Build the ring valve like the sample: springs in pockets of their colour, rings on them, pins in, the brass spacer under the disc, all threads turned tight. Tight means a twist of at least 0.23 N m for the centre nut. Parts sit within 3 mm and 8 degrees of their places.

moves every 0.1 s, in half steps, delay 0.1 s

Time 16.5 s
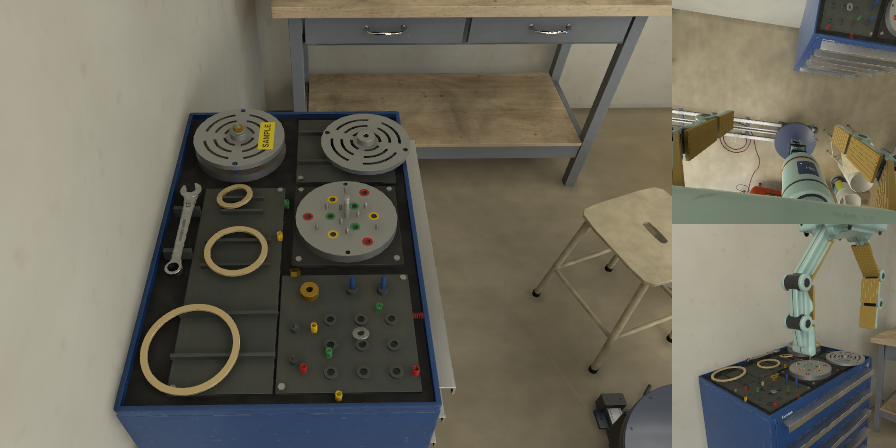C548 R606610312500600500498500600176e703473353

hold
R483506511500508500500
R457514531500520500500
R429522549500532500500
R415526557500538500500
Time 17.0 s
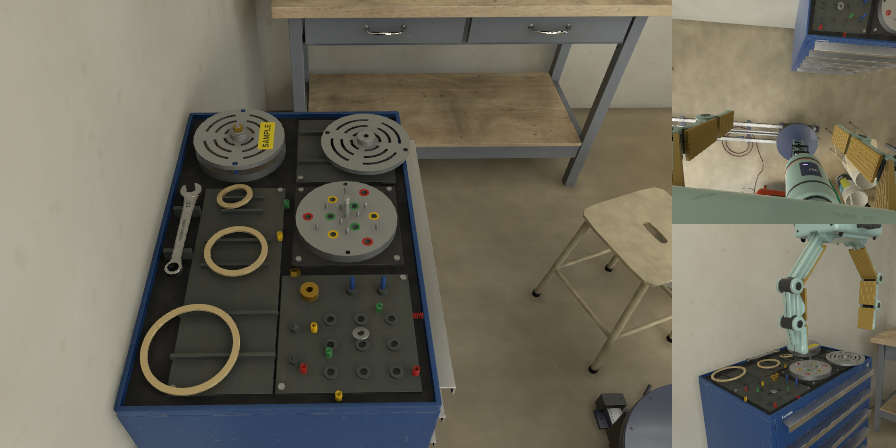C548 R600612316500600500508500600176e700473353

R410528561501540502500
R407530562501540502500
R409528563503540503500
R409528563503540503500
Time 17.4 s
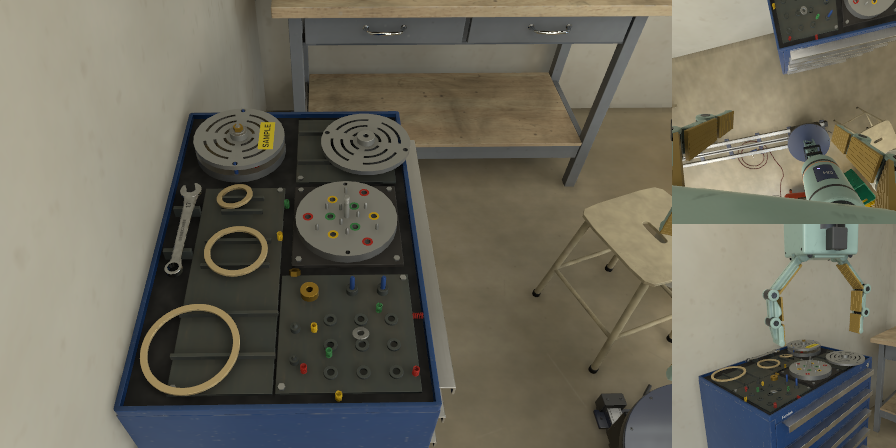C548 R581617329502600499536501593176e684478354

R411528563503540503500
R409528563502540506500
R409530562502542506500
R409528562504542505500
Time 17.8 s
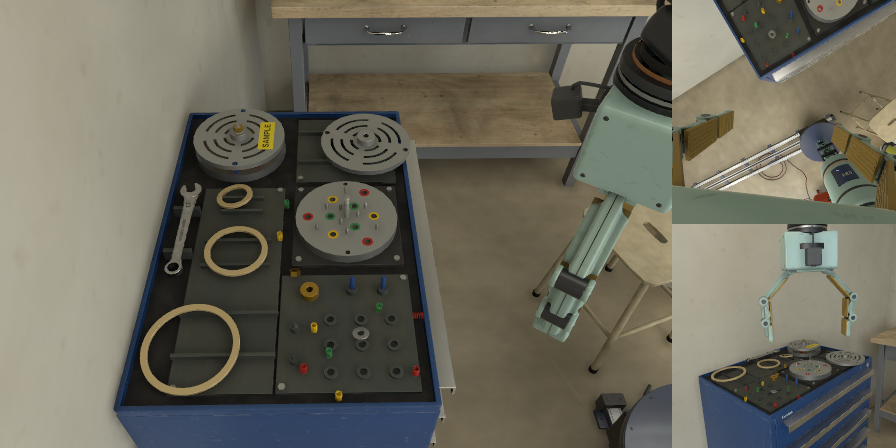C548 R562623342502600499562500579176e667484357

R409528562503540503500
R409530562503540503500
R409530563502540506500
R409528562502540506500
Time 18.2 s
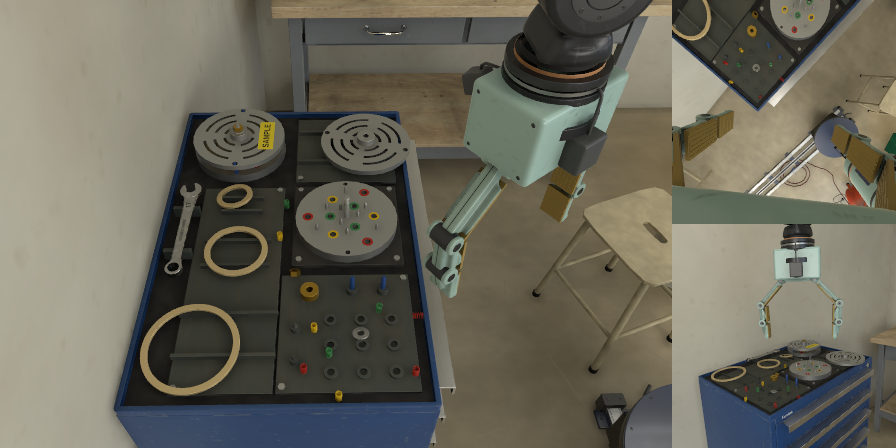C548 R544629355502600499582498557176e650493361

R409528563502540506500
R408530564503540503500
R409530563503540503500
R409528562502540506500
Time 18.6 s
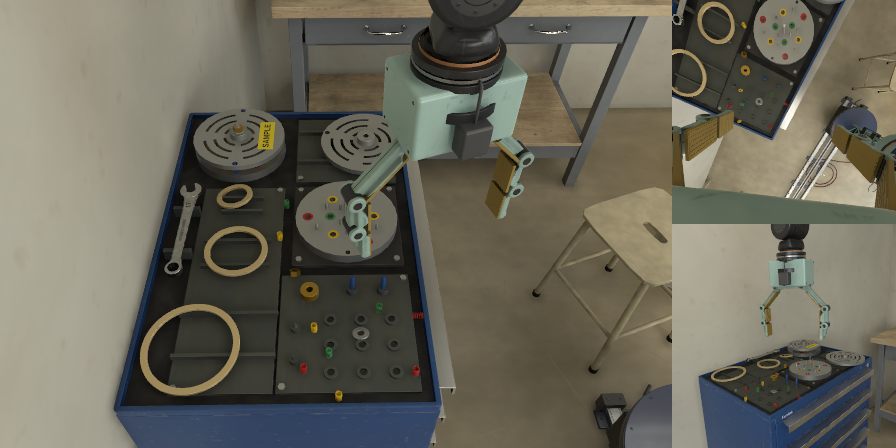C548 R525635368503600499595498530176e634504367

R413526557502538506500
R420524553502534506500
R434522545502524506500
R451516533
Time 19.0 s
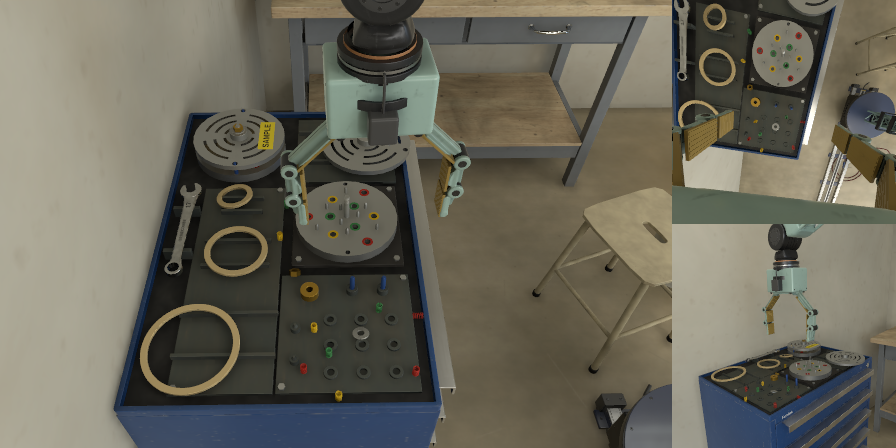C548 R508641380502600499600498504176e619517373

R466510523
R476506514
R488502507
hold
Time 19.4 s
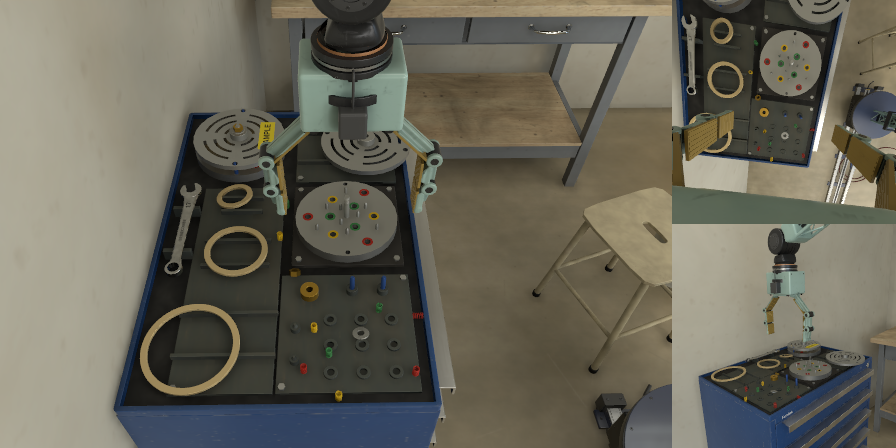C548 R501643384501600500600499502176e614524376

hold
hold
R500500500500500500500
hold
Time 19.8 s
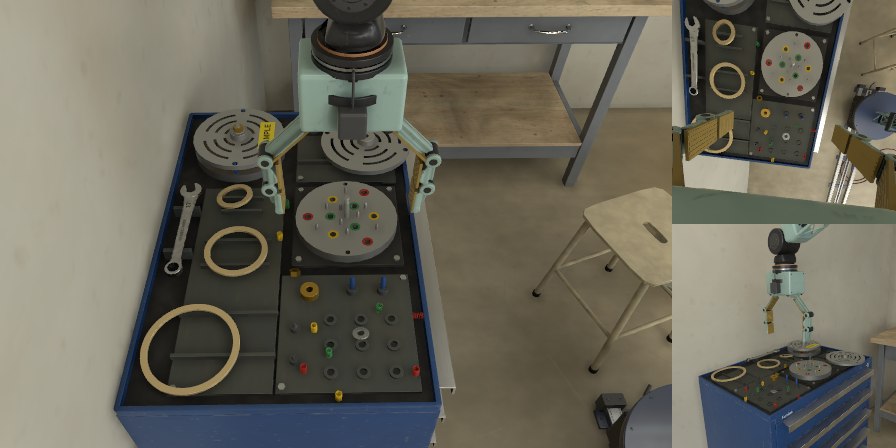C548 R501643384500600500600500502176e614524376

hold
hold
R490488513500506500500
R480480530500512500460
R463484557500522500460
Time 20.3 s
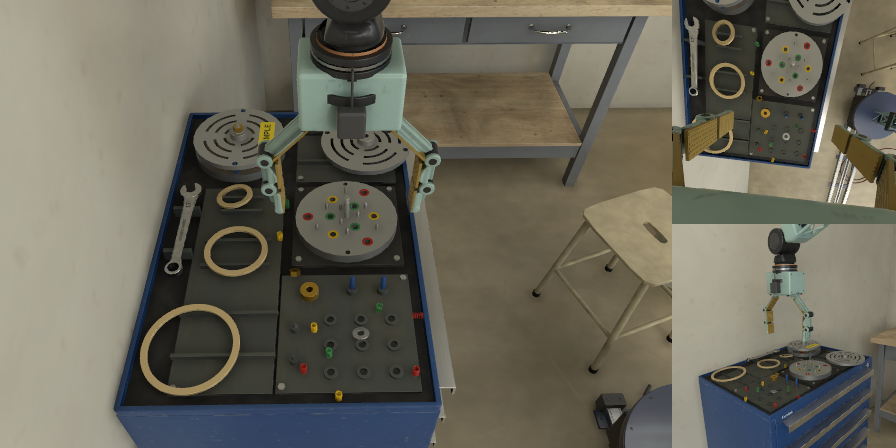C548 R500642385500600500600500501176e613524376

R450494577500530500460
R440504590500534500460
R440504590500536500460
R440502590501536502460
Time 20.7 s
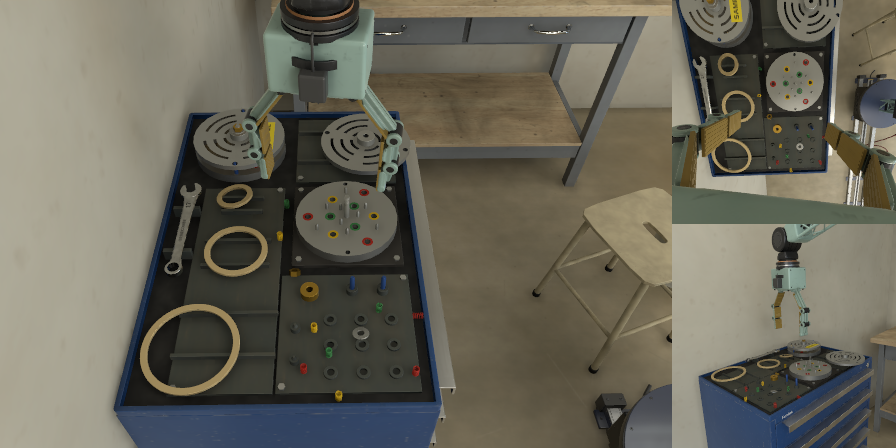C548 R491639399501600500598499481149e606535384

R442506589501536502460
R446516583501538502460
R449530575501536502460
R459544558503526503460
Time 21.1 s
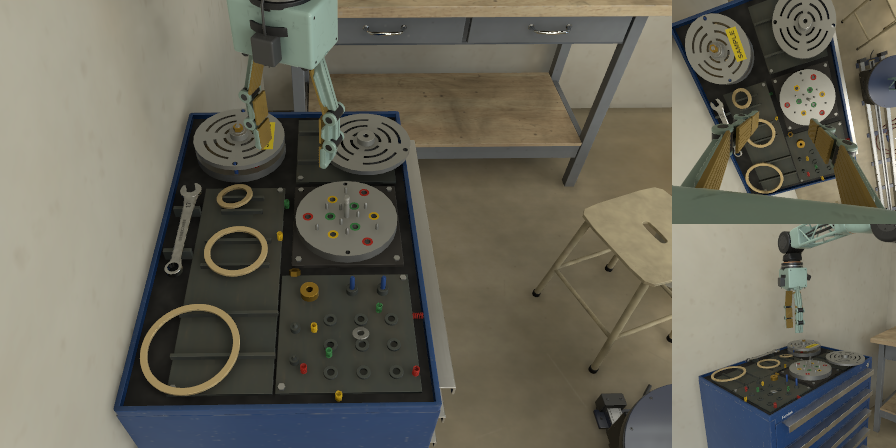C548 R479640417501600499590498456091e594556395

R471556540503512503460
R485562521503504501460
R490568513501500502469
R496570506
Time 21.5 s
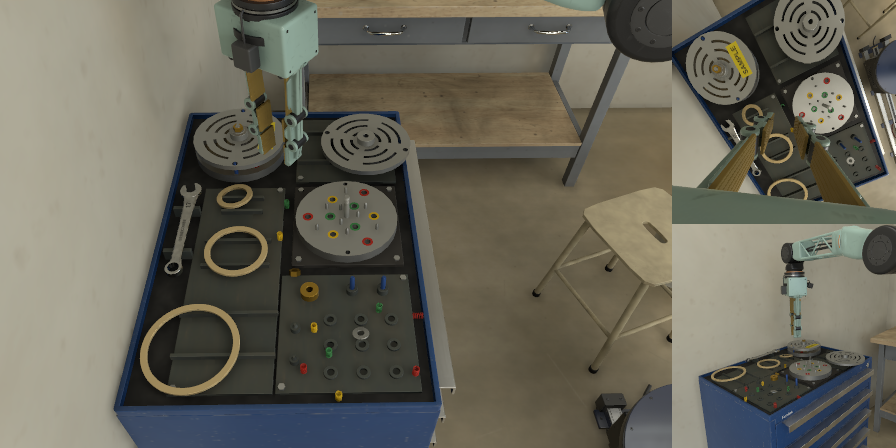C548 R473650426501600500584499445034e587572400

R498566501
R498568501
R500568500
R500564500
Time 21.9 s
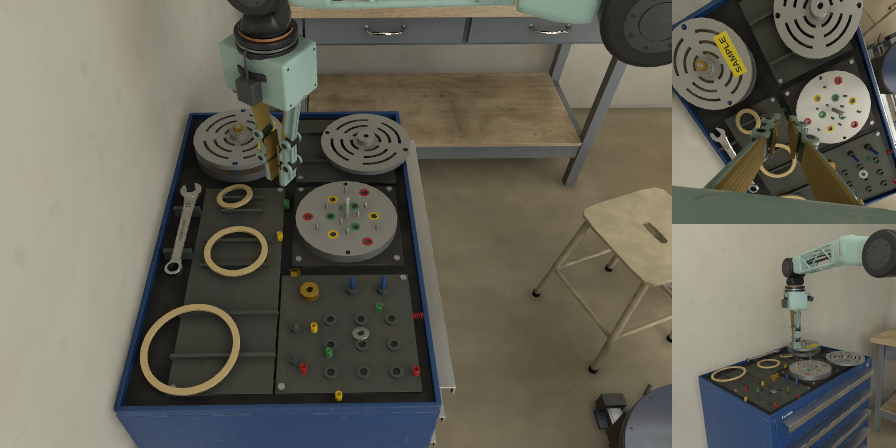C548 R472665427501600499584499446017e587574401

R500556500
R500538500
R500516500
R500500500
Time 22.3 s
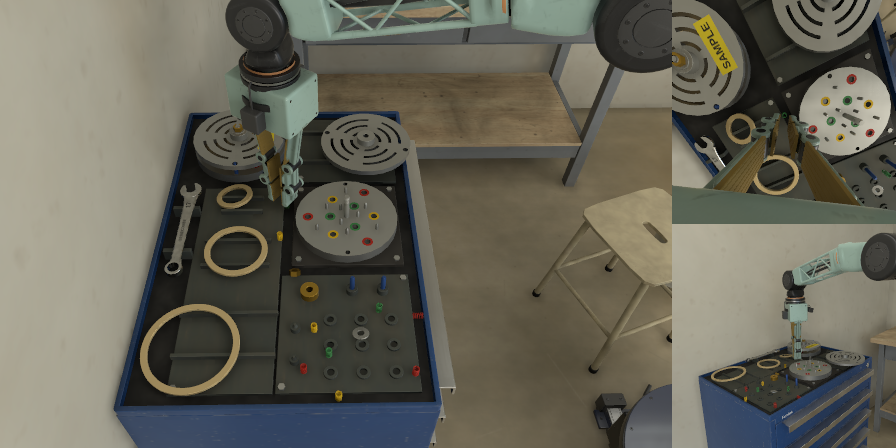C548 R472677427501600500584499446017e586576401

hold
hold
hold
hold
hold
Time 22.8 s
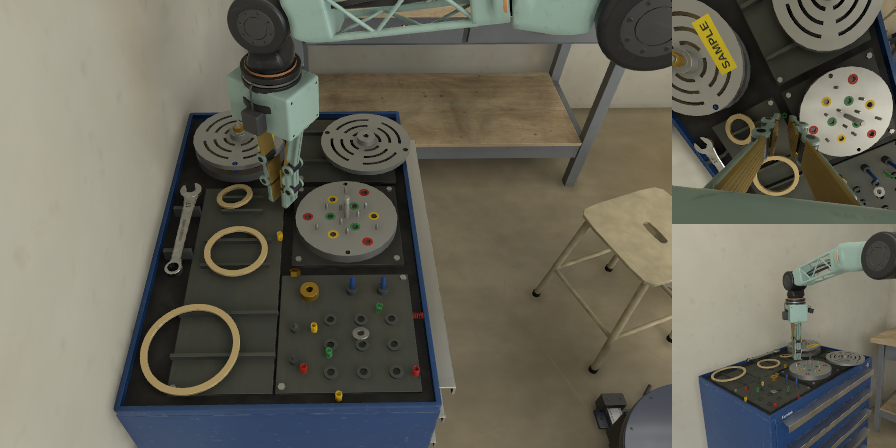C548 R472677427500600500584500446017e586575401

R500514500
R500524500
R498526501
R500514500
R500504500
